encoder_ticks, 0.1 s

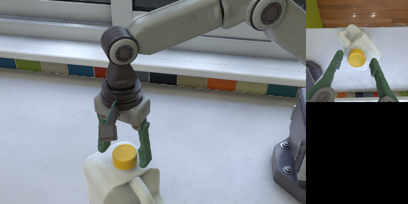R joints -32 48 55 1 77 137, 453 283 291, 1 2 -100, 96 -27 1, 72. Camera 312 750 778, 14 -78 -61, -98 -18 0
1686,2588,2668,2054,2923,3612,72

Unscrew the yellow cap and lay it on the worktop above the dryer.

1686,2591,2680,2054,2909,3611,72
